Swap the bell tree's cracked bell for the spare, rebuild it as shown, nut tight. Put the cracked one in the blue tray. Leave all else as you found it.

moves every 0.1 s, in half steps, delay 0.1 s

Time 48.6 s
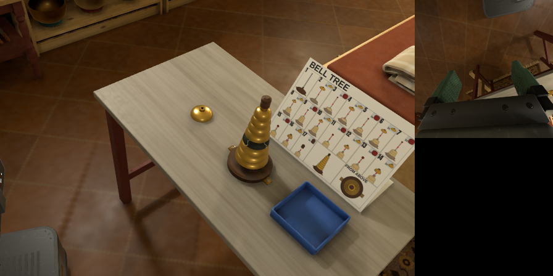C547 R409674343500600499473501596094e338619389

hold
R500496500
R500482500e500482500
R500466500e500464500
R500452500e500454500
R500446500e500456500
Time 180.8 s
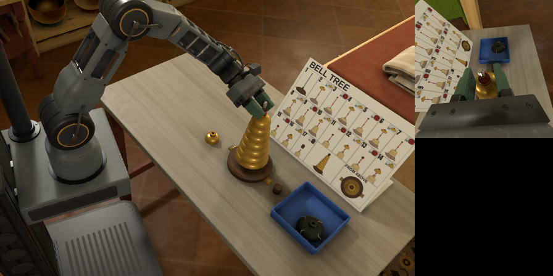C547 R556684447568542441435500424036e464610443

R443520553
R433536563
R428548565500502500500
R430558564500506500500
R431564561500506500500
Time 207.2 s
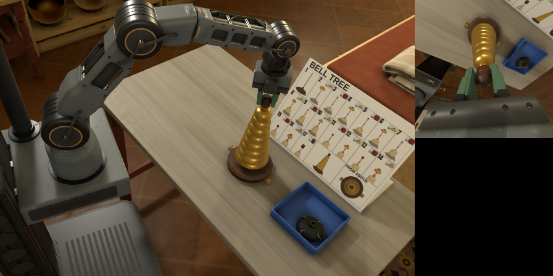C547 R556675448501600500592499460028e473613431

R500502500502614499500
R500502500500608500510
R500502500500572500508
R500502500500524500500
R500500500500462500500
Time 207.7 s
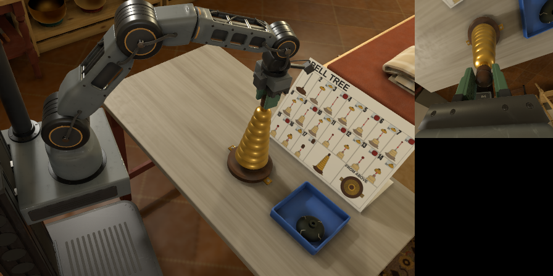C547 R556676448501600500543499410038e473613430

R500500500500414500500
R500500500500388500500
R500500500498384501500
R500500500497384499500
R500500500500386500500
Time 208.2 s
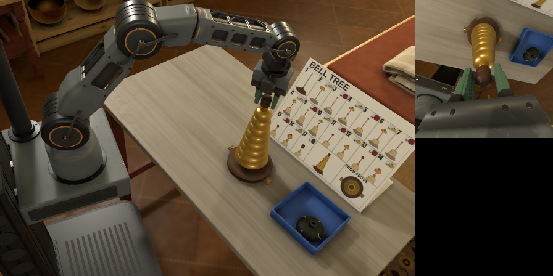C547 R556676448501600499598499478036e473613431

R500498500500386500500
R500500500500386500500
R500500500499384498500
R500500500497384499500
R500500500498384501500
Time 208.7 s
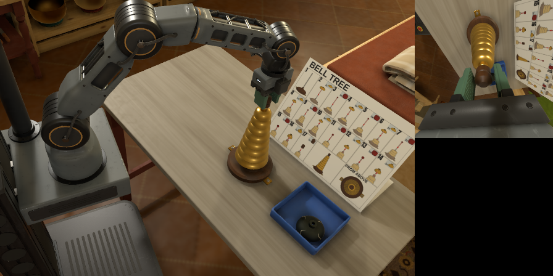C547 R556675448502600500569499573036e473613430

R500500500498386501500
R500500500500386500500
R500500500500384500500
R500500500500386500500
R500500500497386499500
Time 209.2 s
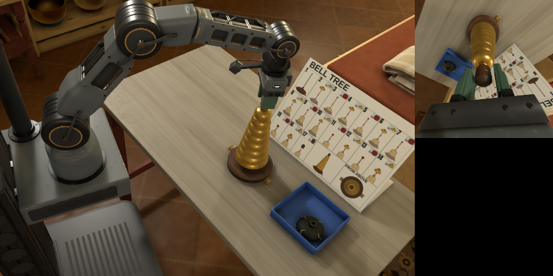C547 R556675448501600500473500596036e473613430

R500500500497386499500
R500500500500384500500
R500500500500384500500
R500500500499384498500
R500500500497384499500
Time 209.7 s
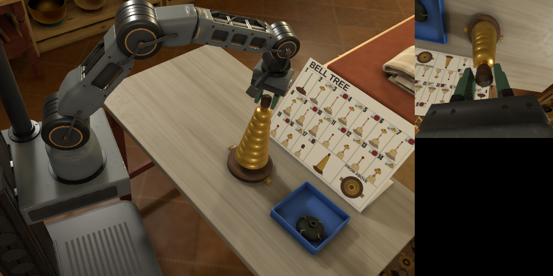C547 R556675448501600500403501526036e473613430

R500500500498386501500
R500500500498386501500
R500500500500386500500
R500500500499384498500
R500500500499384498500
